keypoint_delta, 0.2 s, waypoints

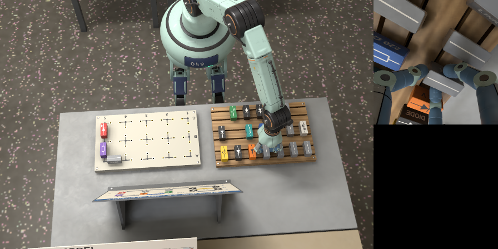R 294 1650 766, 0 100 0, 6 0 -100, 26, tips 0 -21 147, 18 10 146, -19 11 146. Base. Camera 2478, -1 89 46, 100 1 0

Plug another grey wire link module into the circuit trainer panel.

R500488500500501483499500516t500505497i494496496m507497496 B499500500
